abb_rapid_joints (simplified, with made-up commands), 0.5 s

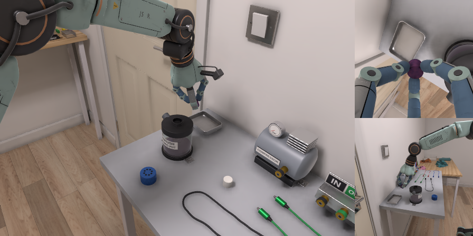R joints -25 21 81 -7 48 -161, 558 245 132, 32 13 -94, -93 -12 -33, 19, tips 0 -15 147, 17 10 146, -15 9 146. Torso joints 166. Base. Camera 227 -345 540, 35 74 -57, 91 -42 0
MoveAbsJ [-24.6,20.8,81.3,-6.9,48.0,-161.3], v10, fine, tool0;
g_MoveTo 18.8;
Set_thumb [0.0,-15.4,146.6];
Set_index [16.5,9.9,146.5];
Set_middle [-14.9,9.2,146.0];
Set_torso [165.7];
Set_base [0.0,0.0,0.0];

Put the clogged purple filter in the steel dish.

MoveAbsJ [-24.6,32.7,73.0,-7.6,41.9,-166.0], v200, fine, tool0;
g_MoveTo 4.0;
Set_thumb [0.0,-6.5,142.8];
Set_index [4.5,1.9,140.5];
Set_middle [-5.2,3.3,141.3];
